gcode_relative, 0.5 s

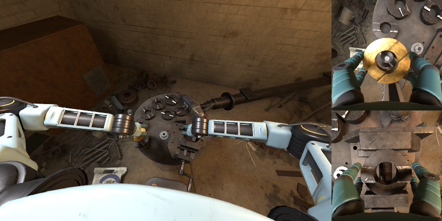R 425 -107 854, 31 -5 -95, -17 -99 0, 107, tips 19 -62 131, 19 61 131, -19 62 131, -19 -62 131. L 354 208 920, 30 9 -95, 29 -96 0, 90, tips 19 53 131, 19 -54 131, -19 -51 132, -19 51 132. Base. Head 9 54. Camera 127 12 1472, 58 9 -81, 15 -99 0

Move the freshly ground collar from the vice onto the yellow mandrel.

T1 G91 G1 X0.0 Y0.0 Z0.0 A0.0 B0.0 C0.0 S94.8
T1 M100 (thumb) 0.0 4.2 1.0
T1 M100 (index) 0.0 -8.2 0.2
T1 M100 (middle) 0.0 -7.6 0.2
T1 M100 (ring) 0.0 8.3 0.2
T2 G91 G1 X0.6 Y0.2 Z-35.8 A-0.3 B1.9 C0.0 S75.4
